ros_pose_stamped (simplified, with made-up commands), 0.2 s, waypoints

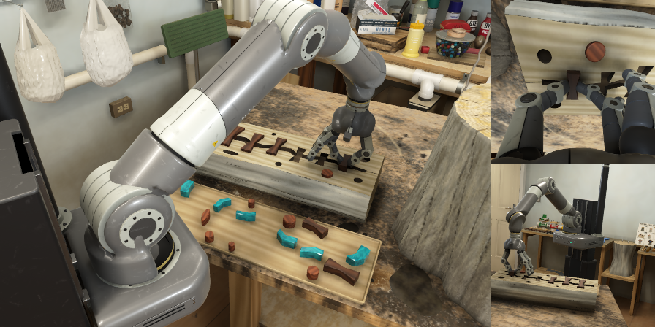R 721 167 142, 4 8 -100, -54 84 4, 8, tips 0 -17 176, 30 96 176, 0 14 178, -30 97 176. Base. Camera -34 -510 794, 43 70 -57, 85 -52 0
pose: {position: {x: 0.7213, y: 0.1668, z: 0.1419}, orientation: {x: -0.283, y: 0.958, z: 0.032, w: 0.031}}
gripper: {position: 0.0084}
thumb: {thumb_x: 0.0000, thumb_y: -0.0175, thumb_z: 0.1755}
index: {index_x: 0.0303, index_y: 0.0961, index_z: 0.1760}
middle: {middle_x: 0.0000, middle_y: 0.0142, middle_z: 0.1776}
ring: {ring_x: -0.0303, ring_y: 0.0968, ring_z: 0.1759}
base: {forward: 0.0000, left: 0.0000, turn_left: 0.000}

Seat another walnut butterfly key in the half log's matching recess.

pose: {position: {x: 0.7243, y: 0.1694, z: 0.1375}, orientation: {x: -0.282, y: 0.959, z: 0.016, w: -0.022}}
gripper: {position: 0.0000}
thumb: {thumb_x: 0.0000, thumb_y: -0.0097, thumb_z: 0.1720}
index: {index_x: 0.0303, index_y: 0.0958, index_z: 0.1762}
middle: {middle_x: 0.0000, middle_y: 0.0006, middle_z: 0.1721}
ring: {ring_x: -0.0303, ring_y: 0.0973, ring_z: 0.1756}
